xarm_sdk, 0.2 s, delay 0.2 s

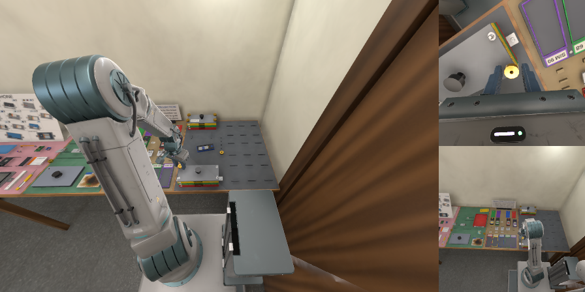R 113 -366 84, 0 0 -100, 91 -41 0, 33. Base. Head -91 47. Camera -78 71 704, -1 -68 -74, -100 2 0
arm.set_servo_cartesian([113.5, -366.0, 84.0, 179.9, 0.2, 65.9])
arm.set_gripper_position(258)
base.move(0.0, 0.0, 0.0)
head.move(-91.2, 47.4)

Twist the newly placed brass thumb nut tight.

arm.set_servo_cartesian([113.4, -366.0, 83.9, 179.9, 0.3, 64.8])
arm.set_gripper_position(119)
head.move(-91.1, 47.4)
